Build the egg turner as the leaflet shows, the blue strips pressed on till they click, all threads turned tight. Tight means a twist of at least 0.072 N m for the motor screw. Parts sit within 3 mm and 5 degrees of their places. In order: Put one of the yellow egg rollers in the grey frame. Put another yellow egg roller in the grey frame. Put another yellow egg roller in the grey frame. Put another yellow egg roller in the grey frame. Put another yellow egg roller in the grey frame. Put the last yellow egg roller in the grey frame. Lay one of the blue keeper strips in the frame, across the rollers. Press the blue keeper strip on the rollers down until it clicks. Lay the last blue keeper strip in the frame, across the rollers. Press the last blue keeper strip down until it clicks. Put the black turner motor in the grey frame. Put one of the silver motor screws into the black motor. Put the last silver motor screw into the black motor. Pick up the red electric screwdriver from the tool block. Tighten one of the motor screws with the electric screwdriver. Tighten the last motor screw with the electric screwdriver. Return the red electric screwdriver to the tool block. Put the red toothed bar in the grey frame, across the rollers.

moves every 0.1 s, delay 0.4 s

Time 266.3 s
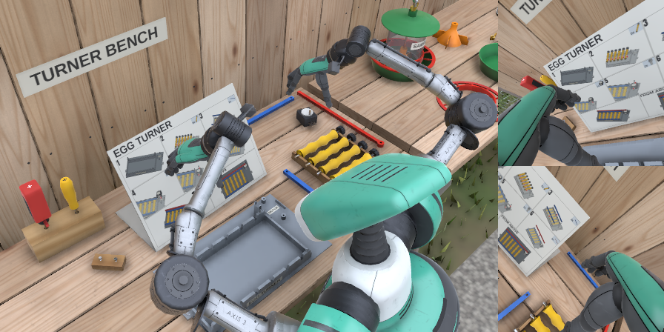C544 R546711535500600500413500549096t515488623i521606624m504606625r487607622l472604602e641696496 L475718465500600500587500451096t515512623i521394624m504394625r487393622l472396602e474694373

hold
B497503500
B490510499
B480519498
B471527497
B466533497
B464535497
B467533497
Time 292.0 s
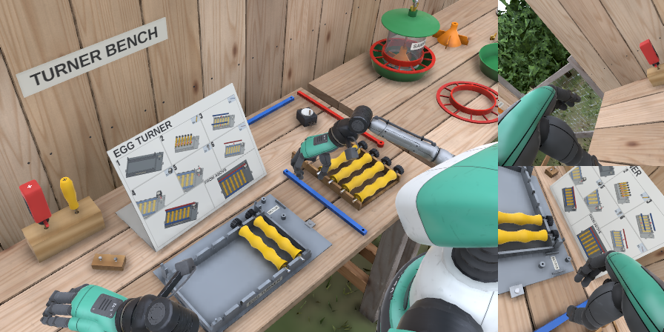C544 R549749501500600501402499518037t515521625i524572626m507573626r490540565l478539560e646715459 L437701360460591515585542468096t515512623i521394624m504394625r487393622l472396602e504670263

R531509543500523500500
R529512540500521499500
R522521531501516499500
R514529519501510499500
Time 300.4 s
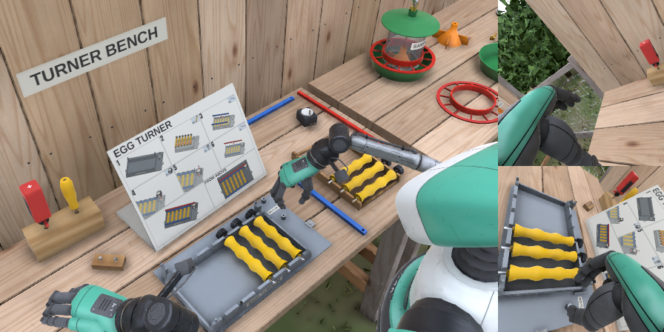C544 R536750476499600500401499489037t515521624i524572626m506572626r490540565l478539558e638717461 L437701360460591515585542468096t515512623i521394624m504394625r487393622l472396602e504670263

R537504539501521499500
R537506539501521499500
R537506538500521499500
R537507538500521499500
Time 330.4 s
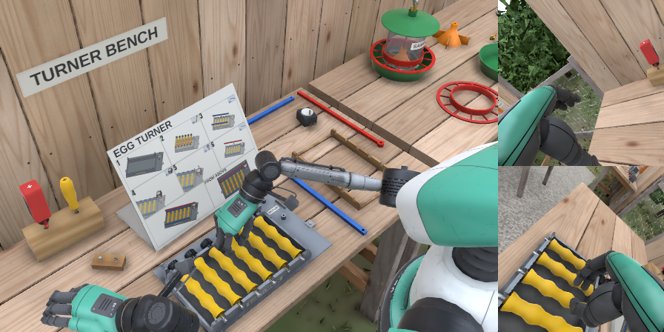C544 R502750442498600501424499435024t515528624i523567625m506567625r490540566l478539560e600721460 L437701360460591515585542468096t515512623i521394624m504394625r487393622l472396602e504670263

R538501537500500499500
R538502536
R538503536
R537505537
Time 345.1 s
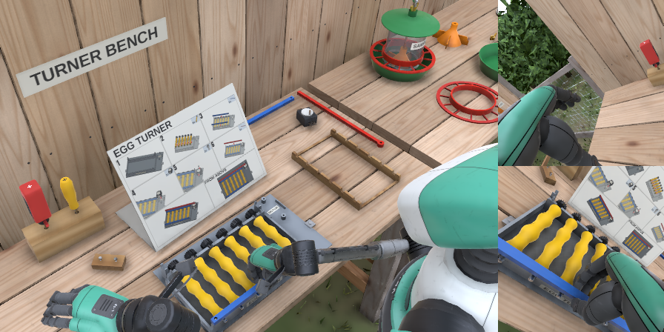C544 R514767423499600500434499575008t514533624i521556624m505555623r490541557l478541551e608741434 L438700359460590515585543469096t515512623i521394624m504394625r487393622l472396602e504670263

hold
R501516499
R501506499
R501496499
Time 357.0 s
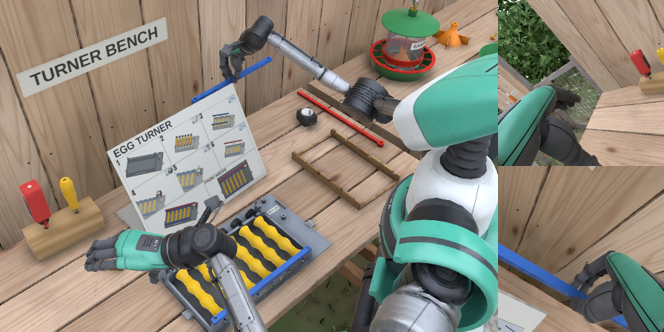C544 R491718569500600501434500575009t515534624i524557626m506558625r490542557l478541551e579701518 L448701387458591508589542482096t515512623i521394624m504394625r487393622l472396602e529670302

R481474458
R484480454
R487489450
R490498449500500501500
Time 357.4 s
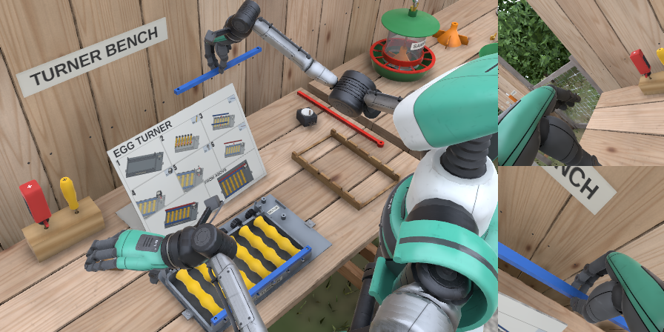C544 R482701556500600500434500575009t515534624i524557626m506558625r490542556l478541551e569693514 L448701387458591508589542482096t515512623i521394624m504394625r487393622l472396602e529670302

R494508449
R498516450
R501523452e501520489
R503527455
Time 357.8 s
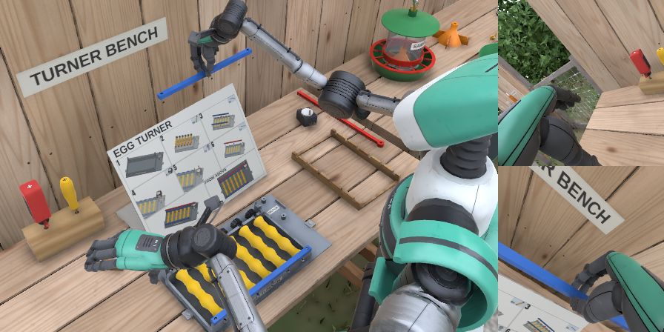C544 R475693536500600500434500575009t515534624i524557626m506558625r490542556l478541551e562691507 L448701387458591508589542482096t515512623i521394624m504394625r487393622l472396602e529670302

R505531457
R507534459
R508535461
R508536462
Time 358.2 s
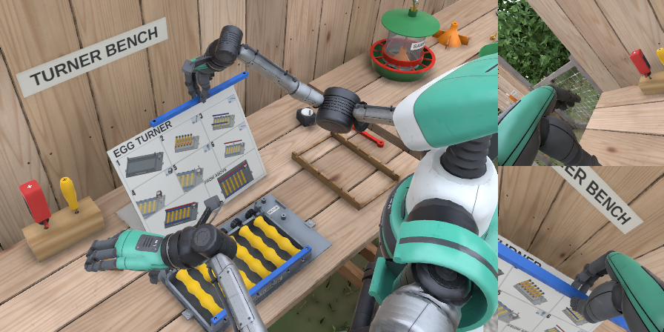C544 R474699514499600501434499575009t515534624i524557626m506558625r490542556l478541551e560699502 L448701387458591508589542482096t515512623i521394624m504394625r487393622l472396602e529669302

R508536462
R508536462e509515495
R508536462e508512497
R508537463e507511496
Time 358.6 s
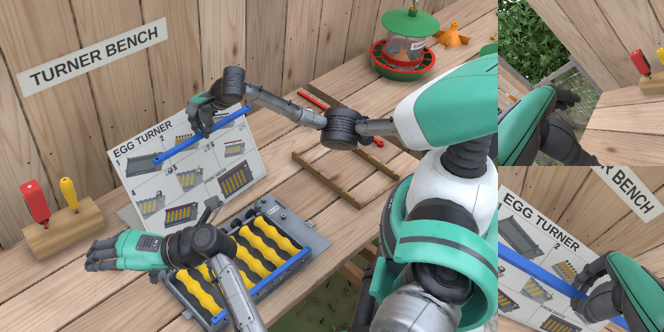C544 R477715494499600501434499575009t515534624i524557626m506558625r490542556l478541551e564712495 L448701387458591508589542482096t515512623i521394624m504394625r487393622l472396602e529669302

R508536462499499500500e505510494
R509536463e506512490
R508536463e505514484
R507537466
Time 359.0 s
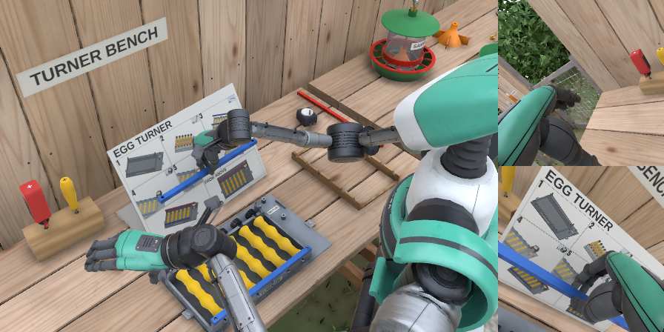C544 R480730480500600501434499575009t515534624i524557626m506558625r490542556l478541551e567717493 L448701387458591508589542482096t515512623i521394624m504394625r487393622l472396602e529669302

R506538475
R504536486
R502523495
R500508499
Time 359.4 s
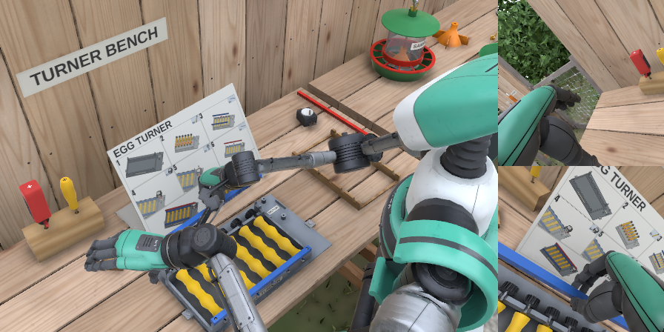C544 R483746463500600500433500575009t515534624i524557626m506558625r490542556l478541551e569723488 L448701387458591508589542482096t515512623i521394624m504394625r487393622l472396602e529670302

Rt505521493r500501500
R500499500
hold
hold
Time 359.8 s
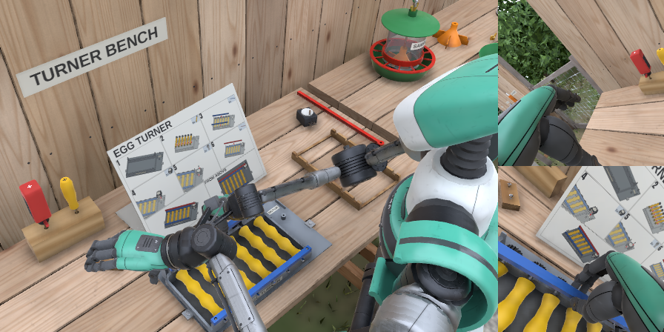C544 R485760456500600500434500575009t515534624i524557626m506558625r490542556l478541551e572727483 L448701387458591508589542482096t515512623i521394624m504394625r487393622l472396602e529670302

hold
R500499501
hold
hold
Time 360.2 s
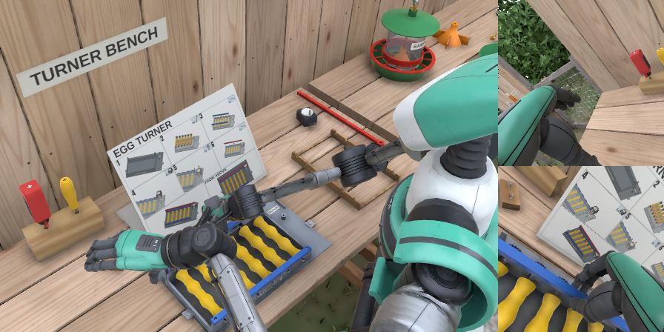C544 R485760456500600500433500575009t516534625i524557626m506558625r490543556l478541551e572727483 L448701387458591508589542482096t515512623i521394624m504394625r487393622l472396602e529670302

hold
R501503499500499501500
R501507498
R500509499t503521492m499492496
R500509499
R500509499
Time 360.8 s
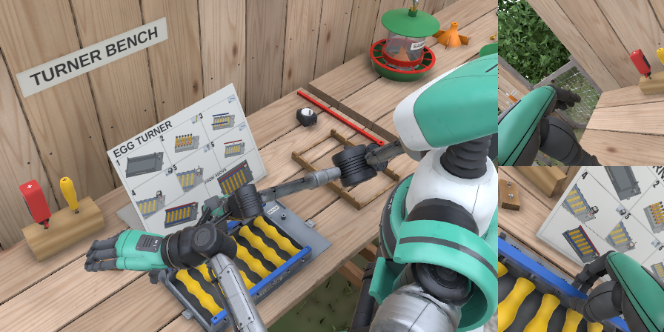C544 R485760456500600500433500575009t516534625i524557626m506558625r490543556l478541551e572727483 L448701387458591508589542482096t515512623i521394624m504394625r487393622l472396602e529670302

R500508500
R501505501
hold
hold
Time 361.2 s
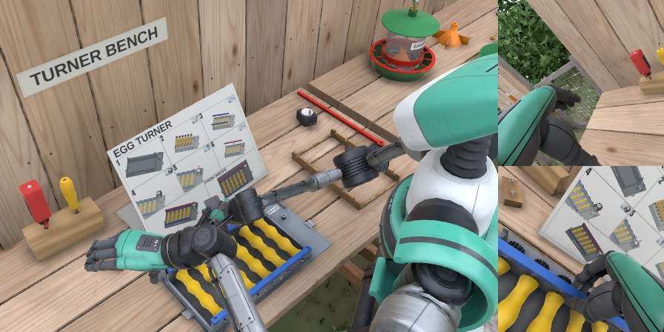C544 R485764455499600500433499574009t515534624i524557626m506558625r490543556l478541551e574729483 L448701387458591508589542482096t515512623i521394624m504394625r487393622l472396602e529670302

R500508501t503525490i497485494m500490495
R500513501t505536482i496479491m500484492l500500501
R501517501t506540478i496478490m499483491
R501521501m498482491
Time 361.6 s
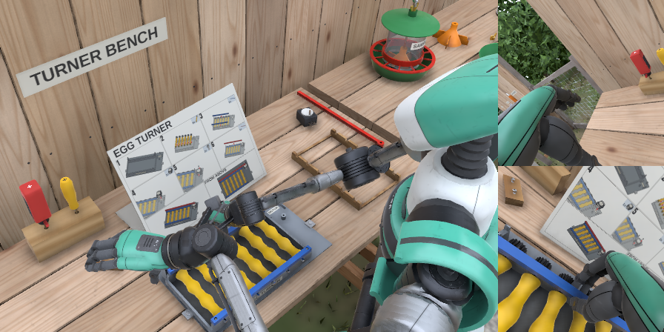C544 R485765455499600500433499574009t515534624i524557626m506558625r490543556l478541551e574729483 L448701387458591508589542482096t515512623i521394624m504394625r487393622l472396602e530670302

R501521501m496483491l501500500
hold
hold
hold
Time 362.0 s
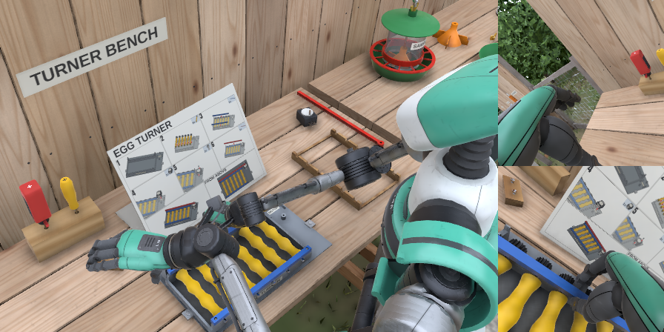C544 R485766455497600500433498574007t515534624i522556625m509556623r490543556l478541551e574729482 L449700387458590508589543482096t515512623i521394624m504394625r487393622l472396602e530670302

R503506502e500499503
R503496502
R502494502
hold
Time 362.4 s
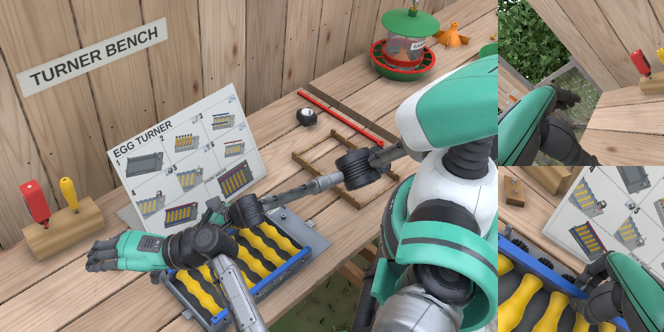C544 R484766455497600500433498574007t513534624i521556625m501556623r490543556l478541551e574729482 L448700387458591508589543482096t515512623i521394624m504394625r487393622l472396602e529670302

hold
hold
R502506502
R501512502
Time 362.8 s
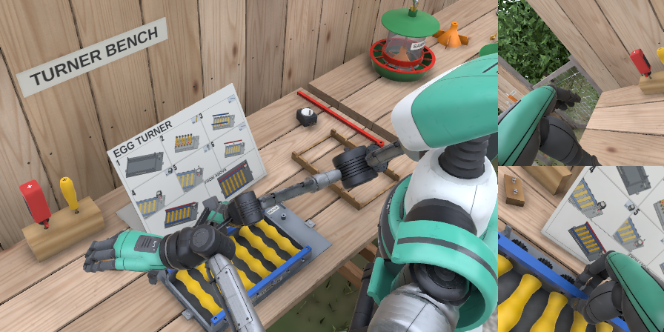C544 R484765455499600500433499574008t514534624i522556626m501556624r490543556l478541551e573728483 L447701387459591508589542482096t515512623i521394624m504394625r487393622l472396602e529670302

R502514502
R502517502
R502523502
R502527502
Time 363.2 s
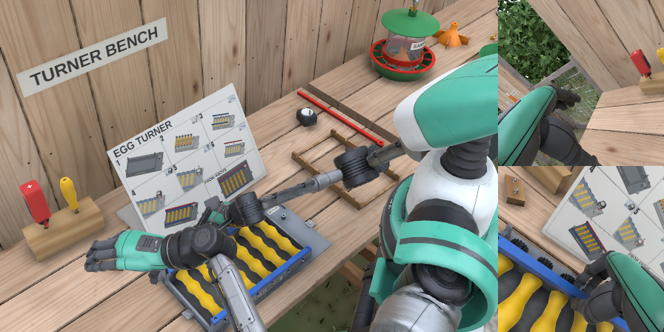C544 R484766455499600500432499574007t513534624i522556625m501556623r490543556l478541551e574729483 L448701387458591508589542482096t515512623i521394624m504394625r487393622l472396602e530670302

R502527502
Rm504486496
hold
R504519499500500498500
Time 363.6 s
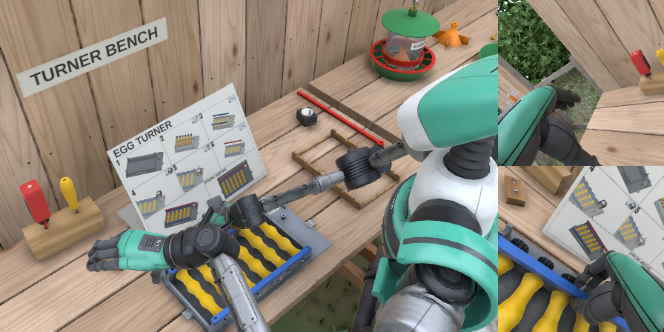C544 R484767455497600500433498574007t514533624i522555625m501556622r490543556l478541551e574729482 L449700387458590508589543482096t515512623i521394624m504394625r487393622l472396602e530669302

hold
R504519499
R504517499
R504507499
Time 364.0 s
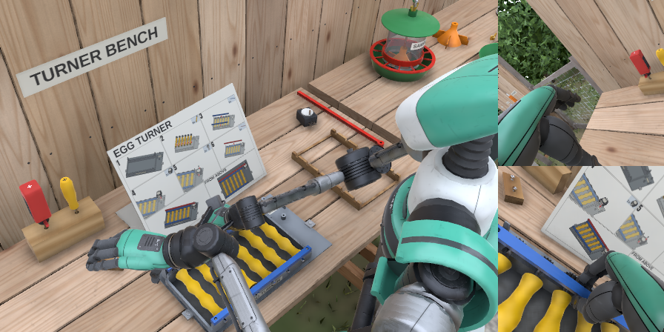C544 R484769456496600501433497574001t515536623i521552624m508552622r490543556l478541551e574729482 L449700387458590508589543482096t515512623i521394624m504394625r487393622l472396602e529670302

R504496499
R503496499t505531483i498483492m497487492
R502497499t504529484i497482491m496485491
Rt504531483i497480491m497484490
hold
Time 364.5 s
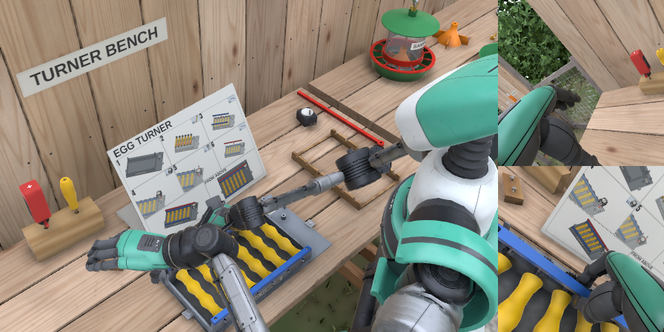C544 R484768456497600500433498574000t516543621i522553624m508554624r490543556l478541551e574729483 L448701387458591508589542482096t515512623i521394624m504394625r487393622l472396602e530670302

hold
Rt502531483i493478490m499493497
Rt502531482i493477489
hold
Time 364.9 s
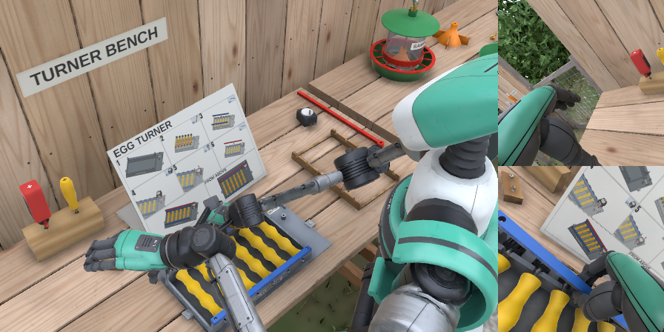C544 R485767456498600500433499574000t517544621i525553624m507548621r490543556l478541551e574729483 L448700387458591508589542482096t515512623i521394624m504394625r487393622l472396602e530670302

hold
hold
hold
hold
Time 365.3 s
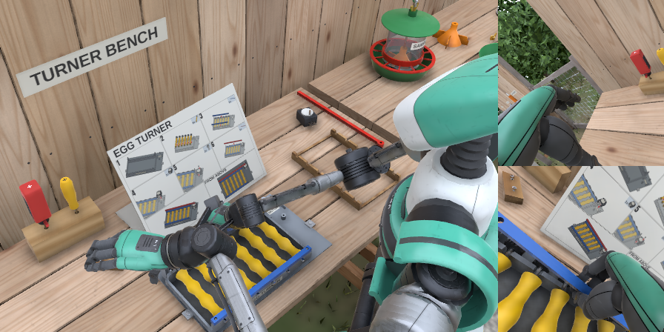C544 R485767455498600500433499574000t516544622i523552625m503546620r490543556l478541551e574729482 L448701387458591508589542482096t515512623i521394624m504394625r487393622l472396602e530670302

R501499500t502523488i496483492
R501498500t500507497i499495498m501498499
R501498500t500499500i499500500m500501500
Rt500499500i499501500m499502500
Rt500499500i499502500m499502500
R500499500t500498500i500503500m499503500
Rt499493501i500508500m499508502r500499502l500499502
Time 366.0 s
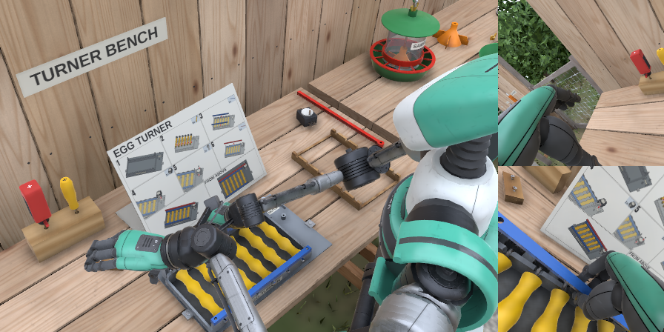C544 R485767455499600500433499574000t516543622i524553625m503545620r490543556l478541551e574729483 L448701387458591508589542482096t515512623i521394624m504394625r487393622l472396602e530670302

Rt499492502m501513504r500498506l500499503
Ri500504500m504515505r500499503
Rm505512503r500497504l501499505
Ri501501500m504505501r500498504
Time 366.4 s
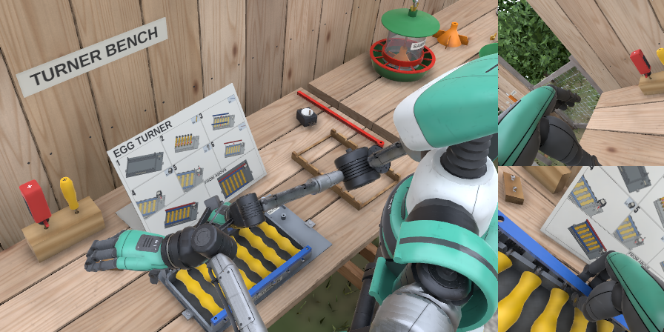C544 R485766455499600500433499574000t516540622i523556625m502549621r490543556l478541551e574729483 L448701387458591508589542482096t515512623i521394624m504394625r487393622l472396602e529670302

Rt500499500m501498500l501499504
Rl500500502
Rr500500502
Rr500501502l500500501
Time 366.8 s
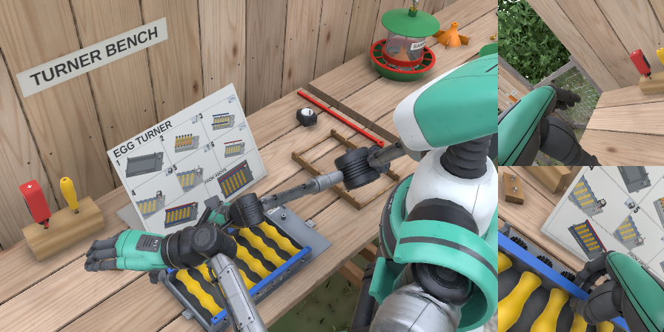C544 R485766455499600500433499574015t515533624i523561625m506564626r490541561l478540555e574729483 L448701387458591508589542482096t515512623i521394624m504394625r487393622l472396602e529670302

Ri500499500m500498499
R500498500t500504500i500496500m500494499
R500495500m500495500
R500495500t500501500i500495500m500496500
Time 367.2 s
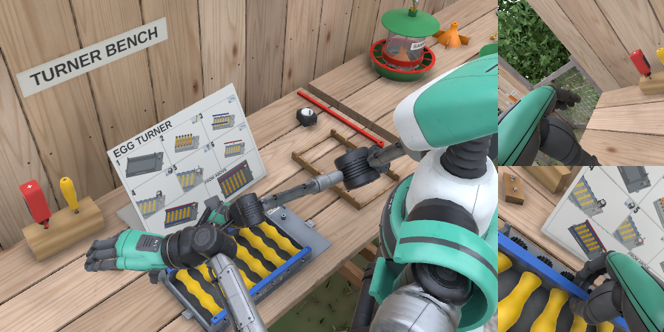C544 R485766455499600500433499574015t515532624i524562625m507563626r490540566l478539559e574729483 L448701387458591508589542482096t515512623i521394624m504394625r487393622l472396602e529670302

Rt500503499i499499499m500499499
Rt501511496i499496498m499496497r500500498l501500498
Rt502519493i498494497m499493496r500500497
Rt502520493i498491497m499491496r500500497l501500497
Rt502518494r500500497
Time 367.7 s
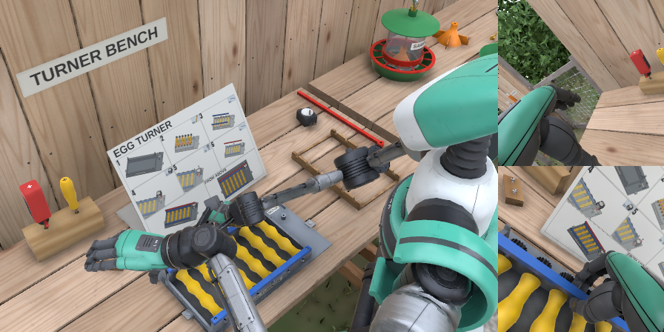C544 R485765455499600500433499574012t515532625i524558626m507559626r490540566l478539560e574729483 L448701387458591508589542482096t515512623i521394624m504394625r487393622l472396602e529670302

Rr500500497l501500497
Rr500500497
Rr500500497l500500498
Rr500501497l500500498
